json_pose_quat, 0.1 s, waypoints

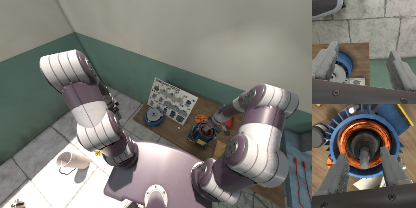R 387 -266 207, 0 0 -100, -67 75 0, 52. L 270 378 297, 0 0 -100, 47 88 0, 80. Base. Camera 12 20 914, 55 16 -82, 27 -96 0
{"right": {"position": [0.387, -0.266, 0.207], "rotation": [0.000, -0.357, 0.934, -0.001], "gripper": 0.052}, "left": {"position": [0.270, 0.378, 0.297], "rotation": [0.002, 0.243, 0.970, 0.001], "gripper": 0.080}, "base": [0.000, 0.000, 0.000]}

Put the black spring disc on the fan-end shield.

{"right": {"position": [0.387, -0.265, 0.197], "rotation": [0.003, -0.356, 0.934, -0.001]}, "left": {"position": [0.269, 0.378, 0.297], "rotation": [0.004, 0.243, 0.970, 0.001]}, "base": [0.000, 0.000, 0.001]}
